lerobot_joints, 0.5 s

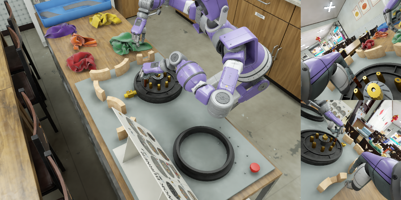R joints 127 67 -71 122 93 -70 12, 482 -174 145, 0 0 -100, 71 70 0, 15, tips 15 26 124, 15 68 125, 7 43 74, -10 40 66. L joints 111 59 -72 137 40 -66 67, 515 91 106, 30 -20 -93, -89 29 -35, 0, tips 21 -44 81, 18 -46 124, 6 -44 75, -10 -40 66. Torso joints 259. Base. Camera 679 1052 967, -13 -68 -73, -97 23 -4
{"right_j1.pos": 126.7, "right_j2.pos": 67.3, "right_j3.pos": -71.4, "right_j4.pos": 122.0, "right_j5.pos": 92.8, "right_j6.pos": -69.6, "right_j7.pos": 11.6, "right_grip.pos": 16, "right_thumb_x.pos": 14.8, "right_thumb_y.pos": 25.6, "right_thumb_z.pos": 124.2, "right_index_x.pos": 15.0, "right_index_y.pos": 68.2, "right_index_z.pos": 125.3, "right_middle_x.pos": 6.6, "right_middle_y.pos": 43.1, "right_middle_z.pos": 73.7, "right_ring_x.pos": -9.8, "right_ring_y.pos": 39.9, "right_ring_z.pos": 66.2, "left_j1.pos": 111.3, "left_j2.pos": 58.6, "left_j3.pos": -72.0, "left_j4.pos": 137.1, "left_j5.pos": 40.0, "left_j6.pos": -66.1, "left_j7.pos": 66.9, "left_grip.pos": 0, "left_thumb_x.pos": 20.9, "left_thumb_y.pos": -44.5, "left_thumb_z.pos": 80.5, "left_index_x.pos": 17.5, "left_index_y.pos": -45.8, "left_index_z.pos": 123.7, "left_middle_x.pos": 5.9, "left_middle_y.pos": -43.7, "left_middle_z.pos": 74.6, "left_ring_x.pos": -10.0, "left_ring_y.pos": -40.2, "left_ring_z.pos": 65.9, "t1.pos": 258.9, "forward.pos": 0.0, "left.pos": 0.0, "turn_left.pos": 0.0}

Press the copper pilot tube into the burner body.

{"right_j1.pos": 126.8, "right_j2.pos": 67.3, "right_j3.pos": -71.4, "right_j4.pos": 122.0, "right_j5.pos": 92.8, "right_j6.pos": -69.6, "right_j7.pos": 11.6, "right_grip.pos": 16, "right_thumb_x.pos": 15.0, "right_thumb_y.pos": 25.0, "right_thumb_z.pos": 124.6, "right_index_x.pos": 14.8, "right_index_y.pos": 67.7, "right_index_z.pos": 125.2, "right_middle_x.pos": 6.5, "right_middle_y.pos": 43.2, "right_middle_z.pos": 74.0, "right_ring_x.pos": -9.8, "right_ring_y.pos": 39.9, "right_ring_z.pos": 65.5, "left_j1.pos": 112.6, "left_j2.pos": 58.0, "left_j3.pos": -71.3, "left_j4.pos": 136.4, "left_j5.pos": 42.8, "left_j6.pos": -67.3, "left_j7.pos": 65.9, "left_grip.pos": 0, "left_thumb_x.pos": 21.6, "left_thumb_y.pos": -44.8, "left_thumb_z.pos": 80.5, "left_index_x.pos": 18.5, "left_index_y.pos": -38.8, "left_index_z.pos": 120.7, "left_middle_x.pos": 5.9, "left_middle_y.pos": -43.7, "left_middle_z.pos": 74.6, "left_ring_x.pos": -9.5, "left_ring_y.pos": -40.3, "left_ring_z.pos": 66.6, "t1.pos": 258.9, "forward.pos": -0.1, "left.pos": 0.2, "turn_left.pos": 0.0}
